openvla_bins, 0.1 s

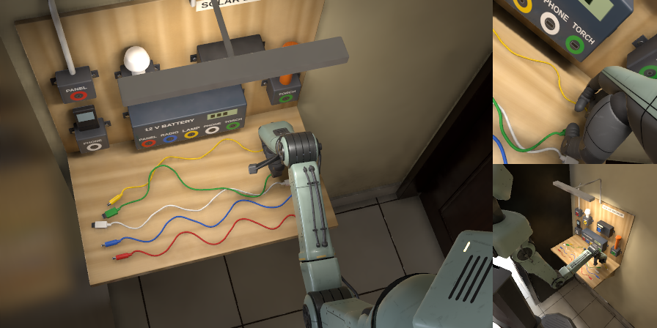R 61 -7 1632, 0 53 85, -25 -82 51, 12, tips 23 35 129, 24 79 131, 8 53 90, -14 49 79. Base. Camera 2405, 7 -43 -90

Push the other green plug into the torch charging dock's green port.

128 128 129 127 137 146 27 128 128 128 128 128 128 128 128 128 128 128 128 128 128 128
